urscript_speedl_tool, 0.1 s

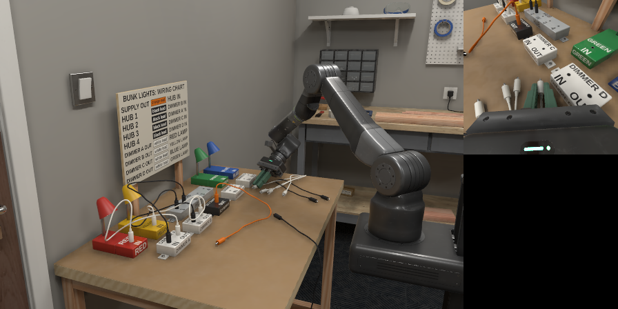R 100 550 1527, -62 59 -52, -65 0 76, 12. Base. Camera 567, 0 27 96, 100 1 0

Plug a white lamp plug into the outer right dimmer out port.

speedl(in_tool([0.084, 0.019, -0.071, 0.16, -0.44, -0.32]), a=5)
rq_move(254)
set_base([0.000, 0.000, 0.00])
